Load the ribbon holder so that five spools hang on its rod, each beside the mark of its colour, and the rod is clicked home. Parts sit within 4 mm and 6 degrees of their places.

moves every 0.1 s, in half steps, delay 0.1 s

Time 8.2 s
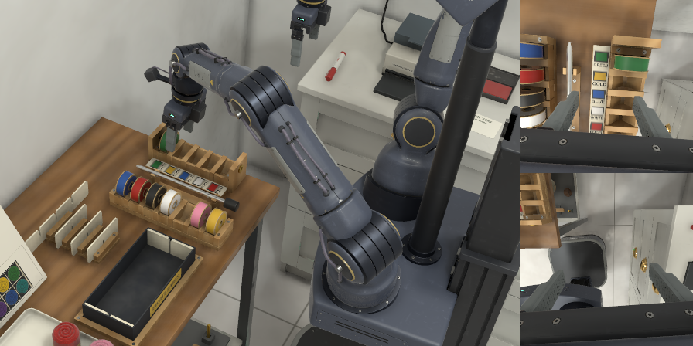C543 R548783663500600500538500593110e624716644 L482826623490599505545500589070e522736556

L552500389498498492500
L552500389498500492500
L550498389496500493500
L551500391495500491500
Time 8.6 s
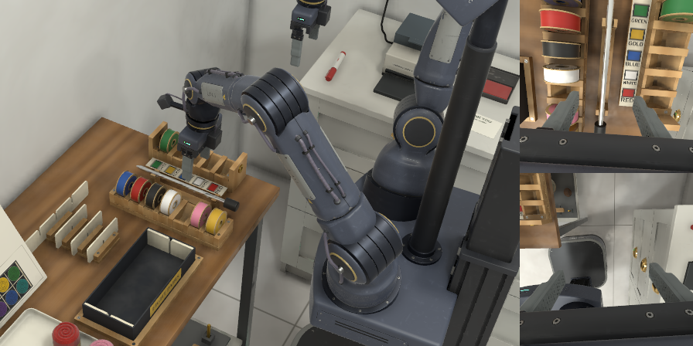C543 R548783663500600500538500593110e624716644 L492826603494600504545500589070e526727543

L551504391495500491500
L547508399495500491500
L535516426
L521522455
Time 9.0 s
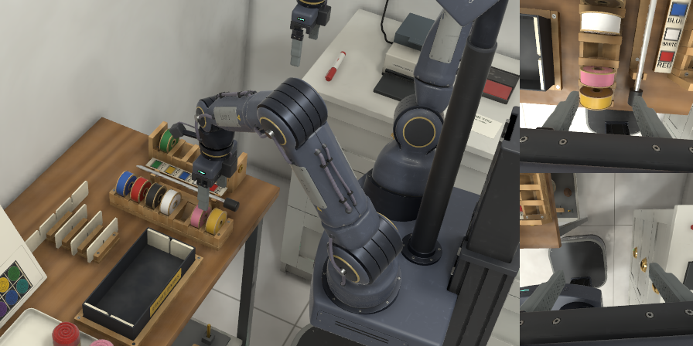C543 R548783663500600500538500593110e624716644 L502827580500600501545500590070e533721526

L508516480
L504506492
hold
hold
L500516500
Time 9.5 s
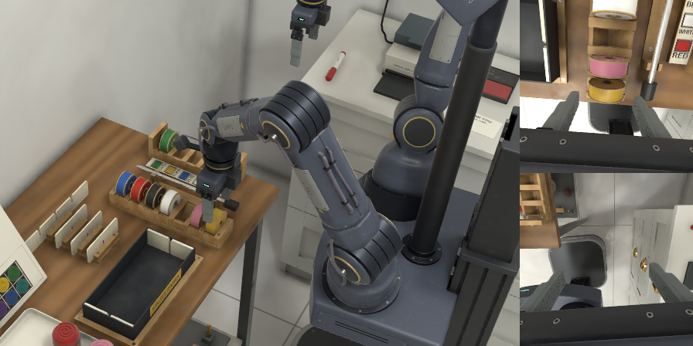C543 R548783663500600500538500593110e624716644 L503830578500600500545500590070e533721526

L500534500
L501544497
L502544499
L502534499
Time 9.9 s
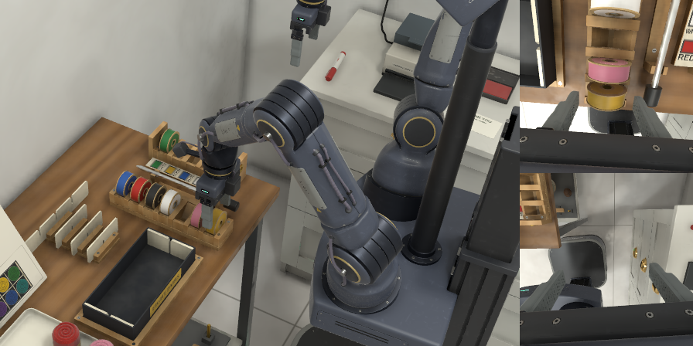C543 R548783663500600500538500593110e624716644 L503837578500600500545500590070e529723530

L502520499500500500483
L501510497
hold
hold
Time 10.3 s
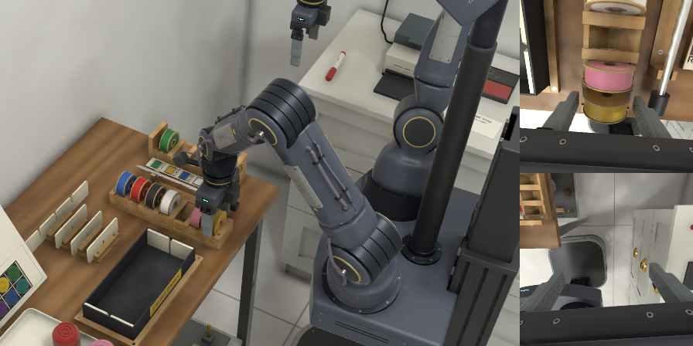C543 R548783663500600500538500593110e624716644 L503841578500600500545500590066e527724532

hold
hold
L502500499500500500495
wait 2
L502482499
L500458500
L501424502
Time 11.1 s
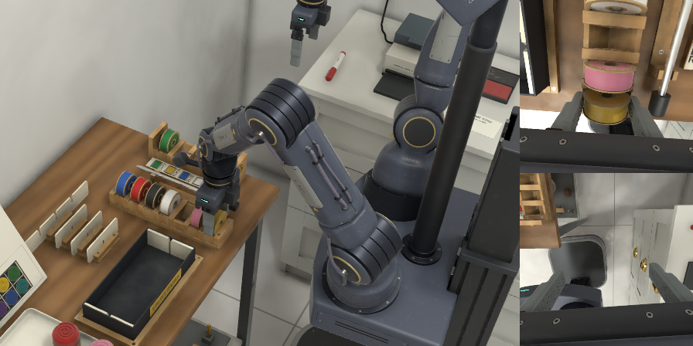C543 R548783663500600500538500593110e624716644 L503840578500600500545500590057e528724531

L498404507
L488406535
L477426564500500500500
L469456592
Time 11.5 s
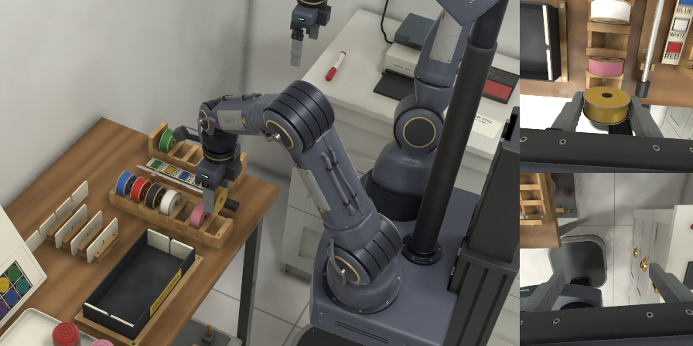C543 R548783662500600500538500593110e624716644 L501821583500600500545500589057e534720527

L464482604
L462498611
L462500609
L462500609
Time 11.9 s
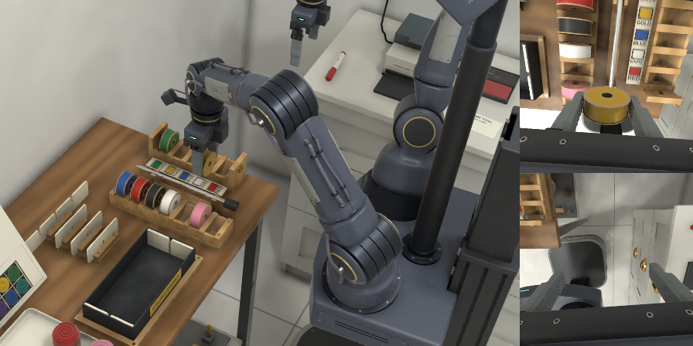C543 R548783663500600500538500593110e624716644 L495817602500600500545500590057e528725540

L460500612
L462506609
L463518606
L471548581
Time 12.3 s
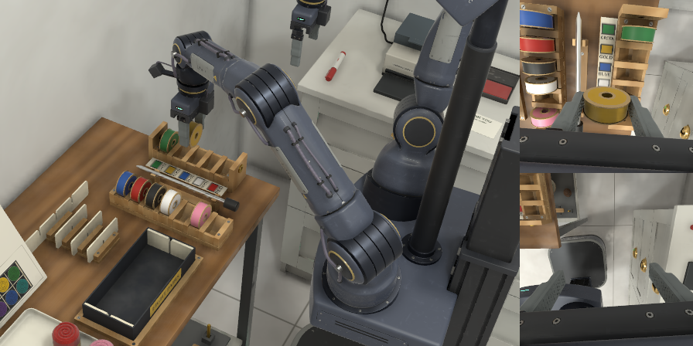C543 R548783663500600500538500593110e624716644 L485818628501600499545500590057e521741564

L482574554
L490574526
L496554506
L499524496
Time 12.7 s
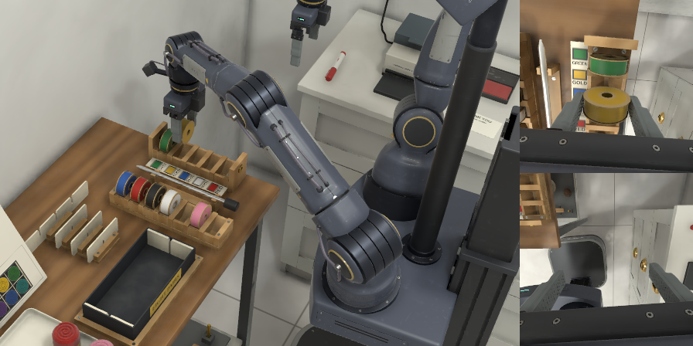C543 R548783663500600500538500593110e624716644 L482830638500600499545500589057e519751572

L501508496
L501500497
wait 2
L501502497
L501506497
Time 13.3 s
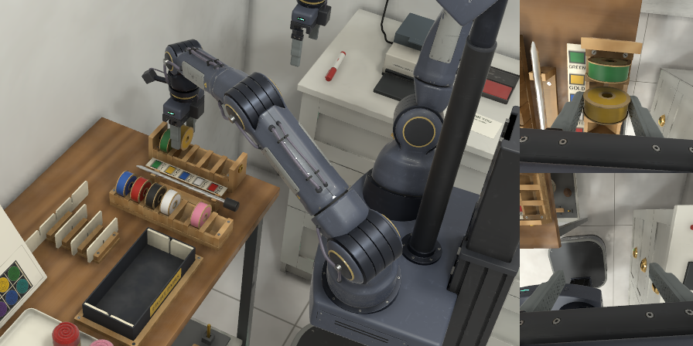C543 R548783663500600500538500593110e624716644 L482834638500600500545500590057e518752572

L501518497
L501528497
L501532497
L501524497500500500513
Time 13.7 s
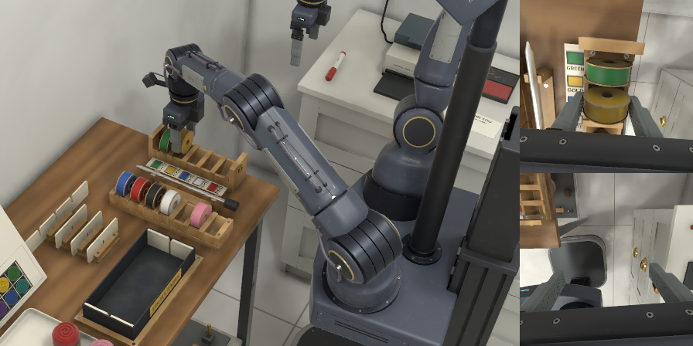C543 R548783663500600500538500593110e624716644 L482838638500600500545500589057e518754573

L501514496
hold
hold
hold
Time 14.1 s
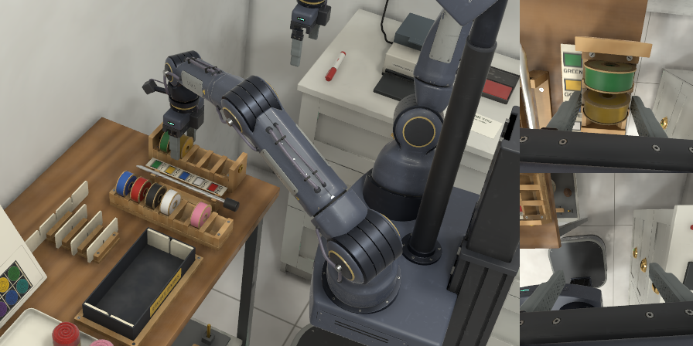C543 R548783663500600500538500593110e624716644 L482841638500600500545500589070e517755574

hold
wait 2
L501480497
L499460496
L486434482
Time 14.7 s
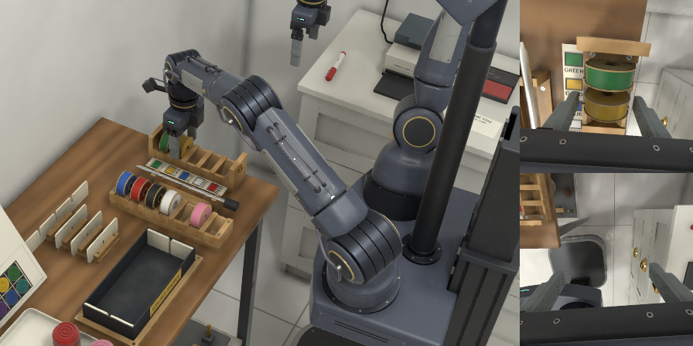C543 R548783663500600500538500593110e624716644 L482839638500600500545500589070e517754573

L469424462
L448440437e479474448
L434472418
L425492411500500500500
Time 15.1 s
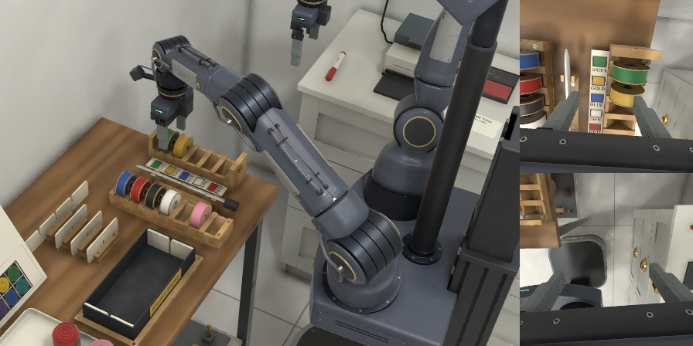C543 R548783663500600500538500593110e624716644 L474826629500600500545500589070e516748567

L425498411
L428502412
L430506413
L449514439
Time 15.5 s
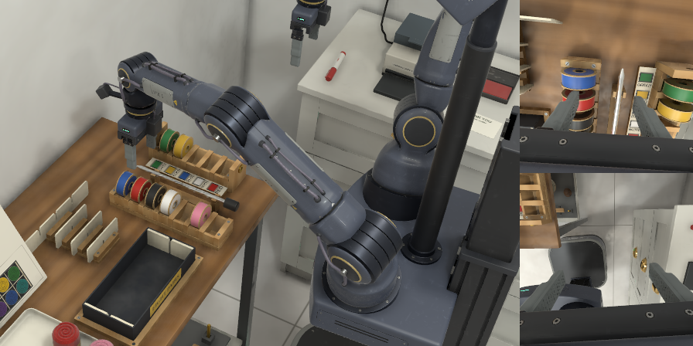C543 R548783663500600500538500593110e624715644 L458827611500600500545500589070e510748556

L469518464
L489514485
hold
hold
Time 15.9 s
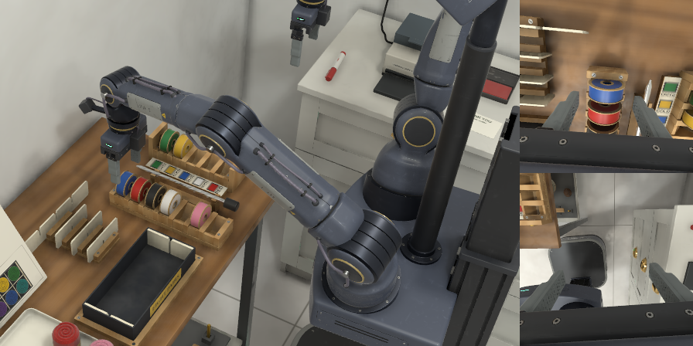C543 R548783663500600500538500593110e624715644 L452830604500600500545500589070e507750551

hold
L502516499
L502532499
L504546499
L502546499
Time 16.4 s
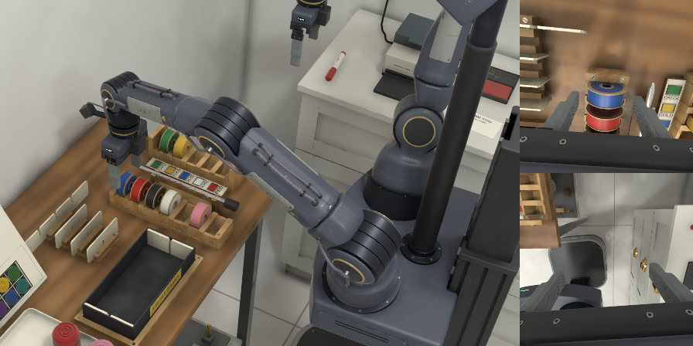C543 R548783663500600500538500593110e624715644 L452834604500600500545500589070e506751552

L501534497
L501520497501500502483
L501508497
L501502497
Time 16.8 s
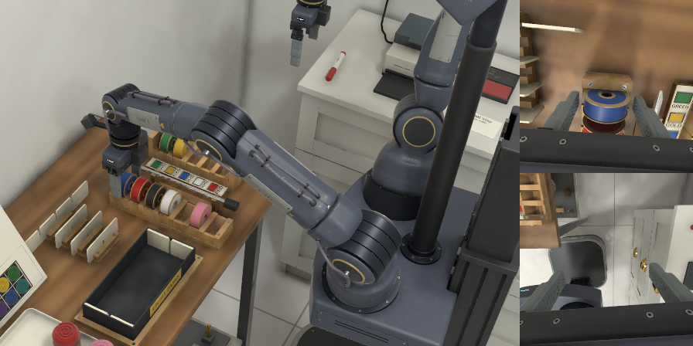C543 R548783663500600500538500593110e624715644 L452841604499600500545500589070e505753552

hold
hold
L502498499
hold
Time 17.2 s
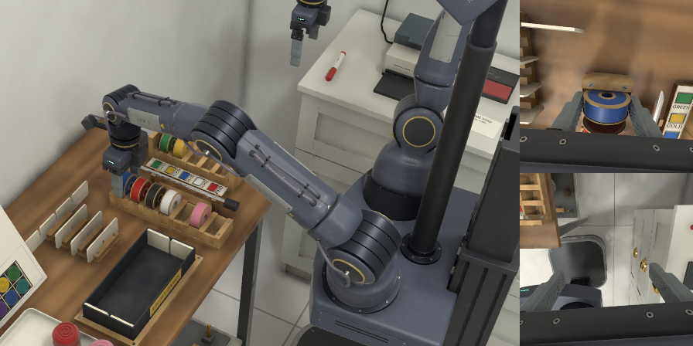C543 R548783663500600500538500593110e624715644 L452841604499600500545500589057e505753552

hold
L502498499500500500495
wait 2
L502482499
L502458499
L508424504
